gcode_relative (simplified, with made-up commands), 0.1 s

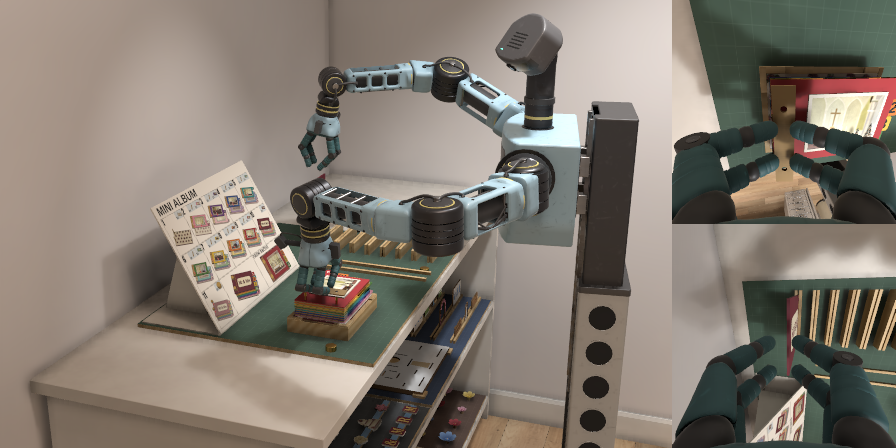R 617 -292 1046, 20 -3 -98, -97 15 -20, 16, tips 19 -16 131, 19 16 131, -19 16 131, -19 -16 131. L 474 282 919, -3 -17 -98, -15 -97 17, 9, tips 19 12 109, 19 -13 109, -19 -12 109, -19 13 109. Base. Camera 57 2023 1669, 20 -93 -32, -98 -21 0

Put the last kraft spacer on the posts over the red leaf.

T1 G91 G1 X0.0 Y0.0 Z0.0 A0.0 B0.0 C0.0 S15.7
T2 G91 G1 X0.1 Y0.1 Z-2.4 A0.0 B0.0 C-0.2 S0.0
